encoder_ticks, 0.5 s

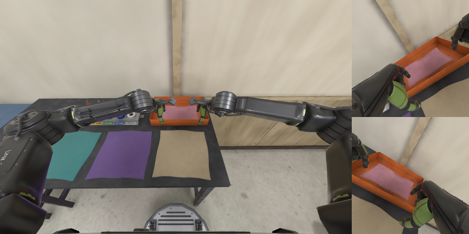R joints 88 44 -94 112 -132 66 -98, 530 -120 960, 7 15 -99, 100 -1 7, 46, tips 15 5 125, 15 88 126, 6 44 74, -10 40 66, -22 39 59. L joints 79 36 -83 108 44 -72 77, 533 66 958, 6 -16 -99, -100 4 -7, 46, tips 15 -5 125, 15 -88 125, 6 -44 74, -10 -40 66, -21 -39 60. Torso joints 422. Base. Head 0 46. Camera 104 0 1392, 69 0 -72, 0 -100 0
3045,2552,977,3324,541,2796,930,46,15,5,125,15,88,126,6,44,74,-10,40,66,-22,39,59,2942,2452,1103,3279,2553,1224,2928,46,15,-5,125,15,-88,125,6,-44,74,-10,-40,66,-21,-39,60,422,0,0,2048,2048,2570

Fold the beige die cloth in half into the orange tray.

3014,2601,966,3475,504,2869,1025,46,15,5,124,15,88,126,6,44,74,-10,40,66,-21,40,59,2914,2489,1085,3419,2534,1166,3003,46,15,-5,125,15,-89,125,6,-43,73,-10,-40,66,-21,-39,60,424,0,0,2048,2047,2570
